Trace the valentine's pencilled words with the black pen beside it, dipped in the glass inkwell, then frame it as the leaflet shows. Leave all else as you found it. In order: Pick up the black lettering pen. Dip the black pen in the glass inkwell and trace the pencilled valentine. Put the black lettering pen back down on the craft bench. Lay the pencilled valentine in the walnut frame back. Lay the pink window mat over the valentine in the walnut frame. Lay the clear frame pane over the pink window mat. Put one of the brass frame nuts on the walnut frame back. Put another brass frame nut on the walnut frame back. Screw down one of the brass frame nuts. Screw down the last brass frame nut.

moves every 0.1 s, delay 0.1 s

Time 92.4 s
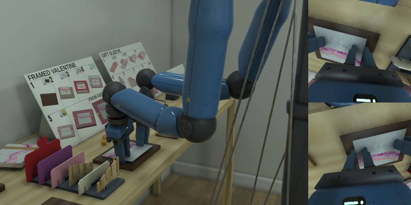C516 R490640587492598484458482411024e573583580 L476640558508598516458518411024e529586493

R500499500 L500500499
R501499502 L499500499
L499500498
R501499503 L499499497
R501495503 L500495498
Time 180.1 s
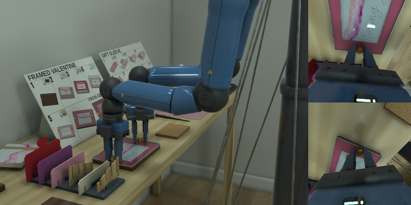C516 R488638596500600500593500537027e566574613 L469638554500600500596500471026e541575519

R500500500500444500500 L500500500500445500500
R500500500501448500500 L500500500500448500500
R500499500501468500500 L500500500500468500500
R501499500500489500500 L500499500500489500500
hold
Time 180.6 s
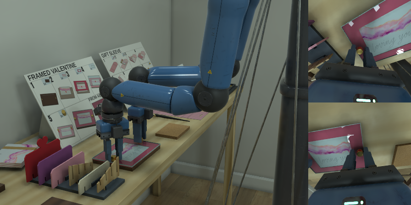C516 R488638596500600501537499593027e566574613 L469639554500600500587500549026e540575519

R500500500500500500493 L501500500500500500493
hold
L500500500
hold
L500499500500500500493
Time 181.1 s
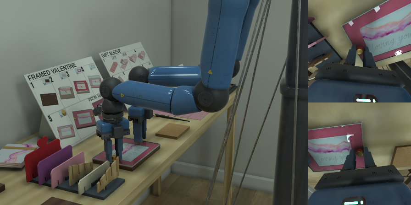C516 R488638596500600500537500593024e566573613 L469639554500600500587500549019e540575519

R500500500500500500493
hold
R500500500500500500493
L500500500500500501493
R500500500500500500493
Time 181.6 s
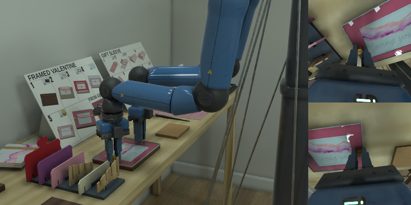C516 R488638596500600501537500593017e566573613 L469639554500600500587500549017e541575519

R500500500500504500500 L500500500500504500500
R500500500500523500500 L500500500500523500500
R500500500500544500500 L500500500500544500500
R500500500500554500500 L500500500500553500500
R500500499500555501500 L500500500500555500500
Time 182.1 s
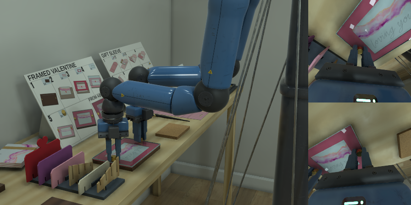C516 R488638596500600500580500560017e566573613 L469639554500600500600500496017e541575519

R500500499500555501500 L500500500500555500500
R500500499499555500500 L501500500500555500500
R500500499499555500500 L501500500500555500500
R500500499500555500500 L501500500500556500500
R500500500500555500500 L501500500500556500500
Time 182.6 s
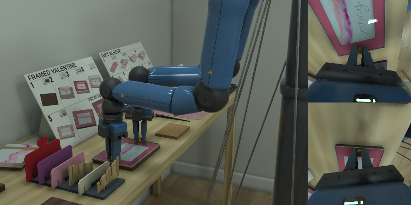C516 R488638596500600500592500461017e566573613 L469639554500600500547500412017e541575519

R500500500500556501500 L501500500499555500500
R500500500500556501500 L501500500499555500500
R500500500500555500500 L501500500500555500500
R500500500500555500500 L501499500500555500500
R500500500500555501500 L501500500500555500500
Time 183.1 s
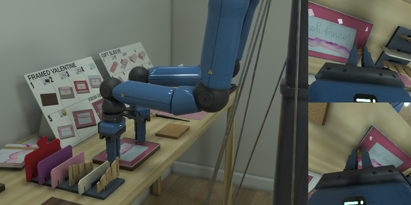C516 R488639596500600500512500401017e566574613 L469639554500600500447500415017e541575519

R500500500500555501500 L500500500500555500500
R500500500500555500500 L500500500499555500500
R500500500499555500500 L500500500499556500500
R500500500499555500500 L500499500500556500500
R500500500500556500500 L500499500500555500500
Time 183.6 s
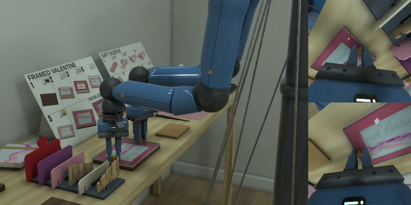C516 R488639596500600500421500439017e566574613 L469639554500600500400500503017e541575519

R500500500500556500500 L500500500500555500500
R500500500500555500500 L500499500500555500500
R500500500500555500500 L500499500500555500500
R500500500500555500500 L500499500500555500500
R500500500500555500500 L500499500500555501500
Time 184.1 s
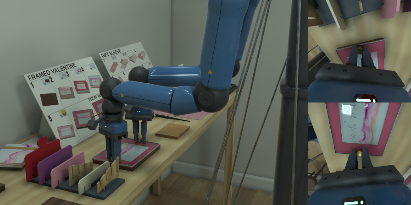C516 R488639596500600500404500528017e566574613 L469639554500600500443500582017e541575519

R500500500500555500500 L500500500500555501500
R500500500500551500500 L500500500500552500500
R500500500500532500500 L500499500500532500500
R500500500500512500500 L500499500500511500500
L500499500500502500500
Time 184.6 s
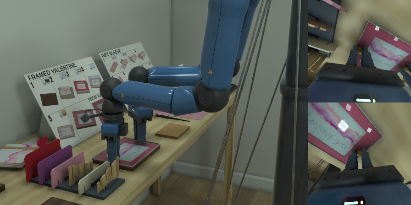C516 R488639596500600500454500589017e566573613 L469639554500600500520500598017e541575519

hold
R500500500500500500510 L500499500500500500510
L500499500500500500509
hold
hold
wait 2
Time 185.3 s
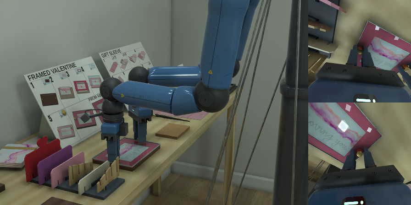C516 R488639596500600500455500589027e566573613 L469639554500600500521500598017e541575519

hold
hold
R501499500500496500500 L500500500500496500500
R501499500500476500500 L500500500500477500500
R500500500500456500500 L500500500500456500500
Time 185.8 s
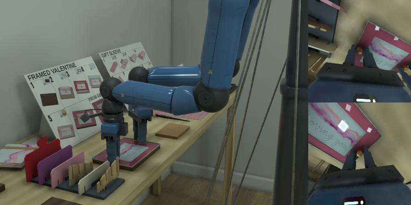C516 R488638596500600500448500586027e566574613 L469639554500600500514500599026e541575519

R500500500500447500500 L500500500500447500500
R500500500500445500500 L500500500500445500500
R500500500500445500500 L501500500500445500500
R500500500500445500500 L501500500500445500500
R500499500500445500500 L500500500500445500500
